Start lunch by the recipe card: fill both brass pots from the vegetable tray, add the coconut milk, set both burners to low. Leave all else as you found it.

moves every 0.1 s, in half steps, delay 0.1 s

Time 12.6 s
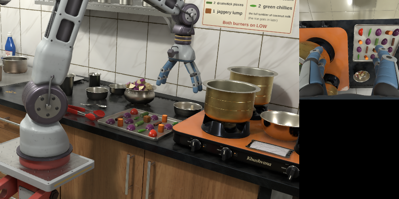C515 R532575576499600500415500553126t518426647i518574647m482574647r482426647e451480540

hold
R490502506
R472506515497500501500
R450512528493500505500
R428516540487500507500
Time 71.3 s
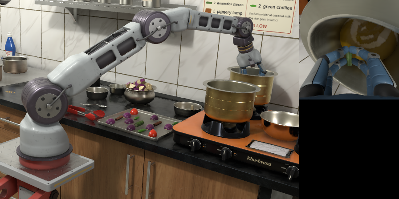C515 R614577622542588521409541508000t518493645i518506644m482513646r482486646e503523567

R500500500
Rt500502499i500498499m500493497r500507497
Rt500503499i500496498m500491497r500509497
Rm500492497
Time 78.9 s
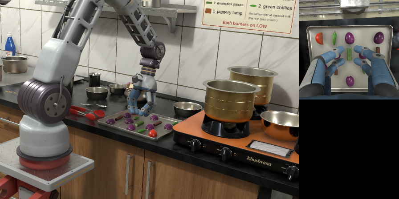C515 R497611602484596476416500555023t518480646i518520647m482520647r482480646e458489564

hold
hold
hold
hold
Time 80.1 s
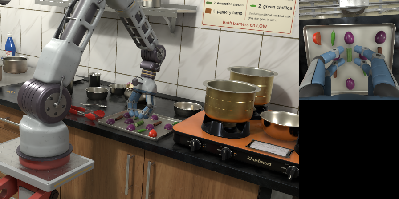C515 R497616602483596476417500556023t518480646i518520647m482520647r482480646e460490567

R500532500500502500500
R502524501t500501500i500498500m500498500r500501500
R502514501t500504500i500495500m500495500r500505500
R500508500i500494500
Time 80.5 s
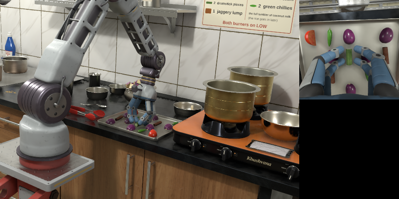C515 R497621602483596476418500557020t518482646i518518647m482519646r482481646e463492569

Rt500504500i500494500m500495500
Rt500504500i500495499m500495500r500504500
Rt500504500r500504500
R499506497t500504500i500498500m500496500r500504500
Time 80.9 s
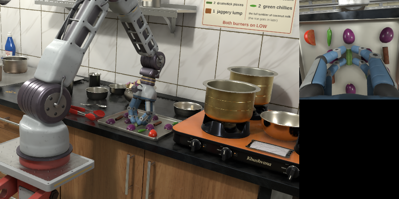C515 R497621602483596476418500557009t518487646i518512646m482515646r482485646e463492569

Rt500501499i500497499m500497499r500503499
R499504497t500503498i500492497m500492497r500507497
R499496497t500504497i500491496m500490496r500509496
R499482497t500504499r500509497
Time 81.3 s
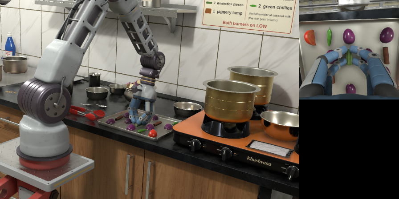C515 R497620602483596476418500557000t518491644i518506644m482514646r482486646e462492569

R500462500
R502452501t500502500m500491497
R502458501t500498501i500502501m500496499r500504499
R500470500
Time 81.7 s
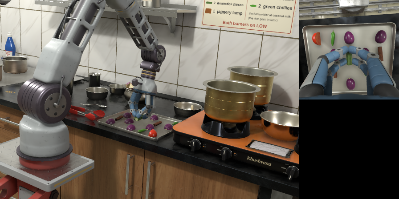C515 R497612602483596476417500556000t518491645i518505644m482514646r482486646e459489565

R500484500
Rt500503499i500496499m500491497r500508497
R500500500i500495498m500490496r500509496
hold
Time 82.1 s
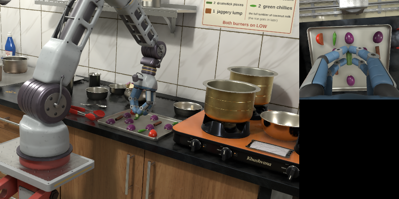C515 R497610602483596476417500556000t518491645i518505644m482513646r482486646e458489564

Rt500502499r500509497
Rt500498500i500502501m500496499r500503499
hold
Rt500499500r500504498
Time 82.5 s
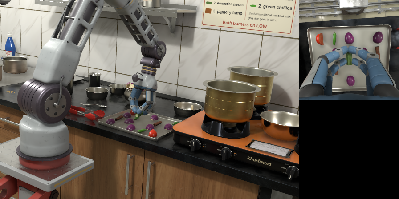C515 R497610602483596476417500556000t518490645i518506644m482514646r482486646e458489564

Rt500504499i500496498m500491496r500509497
Rt500504499
Rr500509497
Rt500500499i500499500m500493498r500507498
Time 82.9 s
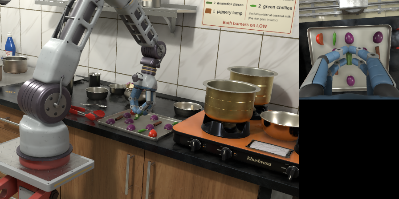C515 R497610602483596476417500556000t518492645i518505644m482513646r482486646e458489564

R500498500t500498501i500502501m500497499r500504499
R504482502502498496500
R512462504504494493500t500501500i500498499m500493497r500508497
R531438505507490490500t500503499i500495498m500491497r500509497
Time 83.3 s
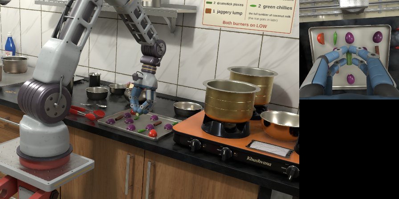C515 R498606602486596477416501555000t518490646i518506645m482514646r482486646e456487562

R552424508508486488500t500503498
R569420510509484487500m500491497r500509497
R576424514510484485500t500499501i500502501m500496499r500504499
R582428515510484485500t500499501
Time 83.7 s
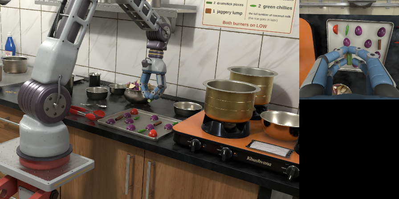C515 R512590605497598483411506546000t518491645i518504644m482514646r482486646e453484557

R585430514508486484500
R588436516508486484500t500502499i500498499m500492497r500507497
R589438514511484483500t500503498i500496498m500490496r500509496
R591442515511484483500
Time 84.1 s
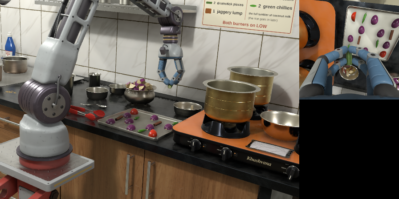C515 R531576608510599490408513536000t518491645i518505644m482514646r482487646e456485555

R593444516510484485500
R595450517510484485500t500498501i500502501m500496499r500503499
R597452516511484483500
R597454516511484483500t500499500i500501500m500495498r500505498
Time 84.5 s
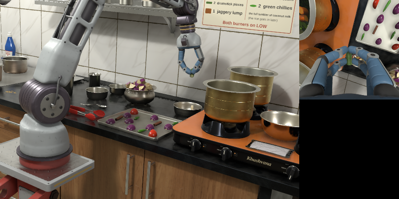C515 R551565611521598499406521526000t518490645i518506645m482514647r482486646e463488556

R599458517509484482500t500503499i500496498m500490496r500509497
R601462518509484482500
R603468518510484485500t500503499
R605476518510486485500t500501500i500499500m500493498r500507498
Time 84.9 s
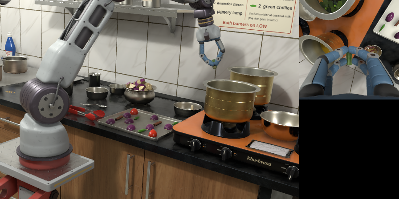C515 R573557615532594509406530517000t518491645i518505644m482513646r482487646e473494559

R607482519511486483500t500499501i500502501m500496499r500504499
R607492519511484483500
R608504517510486485500t500501499i500498499m500492497r500507497
R604528517507492490500t500503498i500496498m500491496r500509496
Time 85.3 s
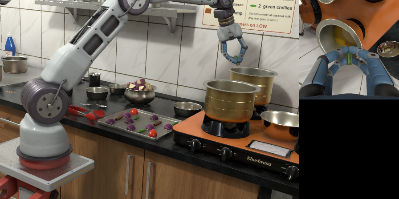C515 R596554619540590519408539509000t518490645i518506645m482514647r482486646e488505562

R595550517
R575572516
R553588511t500498501i500502501m500496499r500503499
R530582506
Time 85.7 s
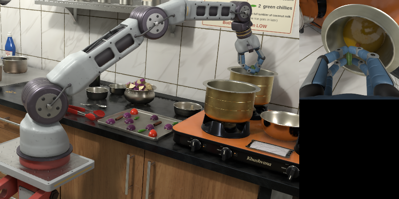C515 R613569622541589521409540509000t518491645i518505644m482514646r482487646e503523567

R513564502
R503536499t500502499i500497499m500492497r500507497
Rt500504499i500495498m500490496r500509497
hold
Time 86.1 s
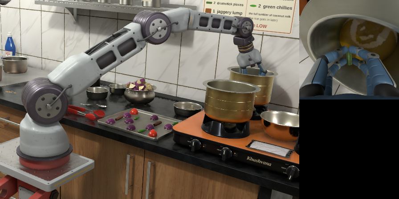C515 R614578622541589521409540509000t518491645i518505644m482513646r482486646e504524567

Rt500502499r500509497
Rt500498500i500502501m500496499r500504499
hold
hold
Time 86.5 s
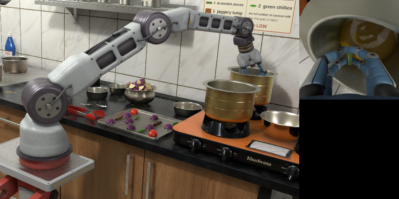C515 R614577622542589521409541509000t518490645i518506645m482514647r482486646e503524567

R500498500500498500500m500495498
R500496500t500497501i500505501m500499499r500501499
R500496500t500491501i500512501m500506500r500494500
Rt500487501i500516501m500510500r500490500
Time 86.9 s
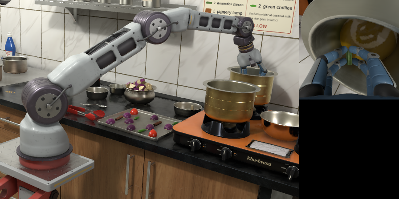C515 R614577622541589521409540508008t518486646i518510646m482515646r482485646e503524567

R500496500i500514501m500510500
R500492500m500506500
R498474499
R493454496i500501500
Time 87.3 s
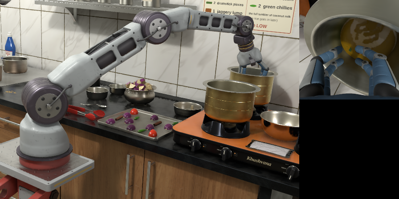C515 R614574622541588521409541508031t518476646i518524647m482524646r482476646e503524567

R476430490500502500500
R458418481499504502500
R435424469495508506500
R418446463491512513500t500501500i500499500m500499500r500501500
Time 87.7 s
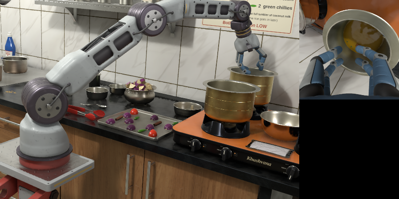C515 R606559618540590519409539511031t518476646i518524647m482524646r482476646e496514564

R407464457489516517500t500503499i500495499m500496499r500504499
R404480456489518517500t500501500i500499500m500499500r500501500
R400494454489516517500t500502500i500496499m500496499r500503499
R399504456489516517500t500499501i500502501m500501501r500499501
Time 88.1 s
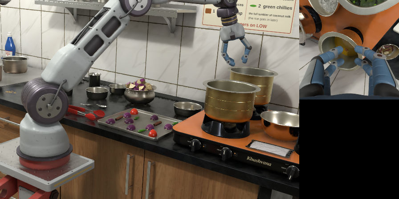C515 R585554609532594508406530519027t518478646i518521646m482522646r482478646e482499559

R402514455489516517500
R402522455489516517500
R404528456489516517500i500501500m500501500
R405532457489518517500
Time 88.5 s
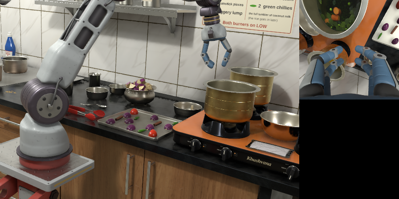C515 R564558599521598498406521528029t518477647i518523647m482523647r482477647e469489553

R405536457489518517500
R407542457489516517500
R411548459489516517500
R413552458489516517500
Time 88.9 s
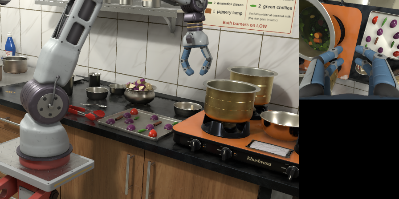C515 R544567590509599489409513539029t518477647i518523647m482523647r482477647e459484549

R415556459491516518500
R418560463491516518500
R421566465489516517500
R426572465489516517500
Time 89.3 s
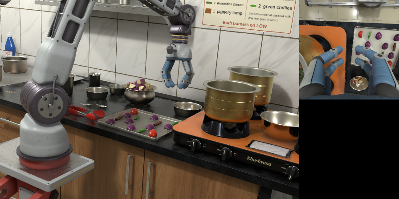C515 R526580582496598482413505549029t518477647i518523647m482523647r482477647e454482547

R433580468490518515500
R440586472490516515500
R451592477495510511500
R463594481497506505500
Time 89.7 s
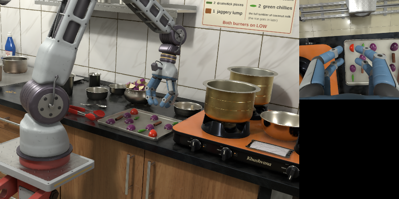C515 R512598575484596477418500557029t518477647i518523647m482523647r482477647e457483548

R475580487
R488560496
R496530500
R498510499
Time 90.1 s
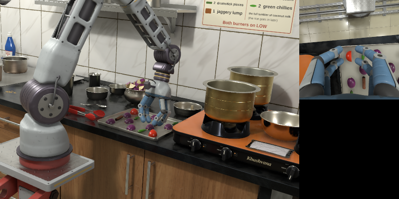C515 R509611574483596476419500558029t518477647i518523647m482523647r482477647e461486552

hold
R502500501
hold
hold
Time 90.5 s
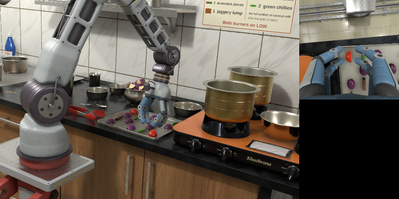C515 R509611574483596476419500558029t518477647i518523647m482523647r482477647e461486551

hold
hold
R502512501
R503526499500502500500
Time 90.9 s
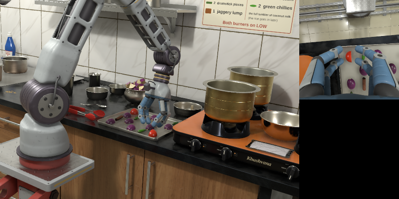C515 R509612574483596477419500558029t518477647i518523647m482523647r482477647e462486552

R503536499
R503538499500502500500
R502532501500502500500
R500524500t500502500i500498500m500498500r500502500
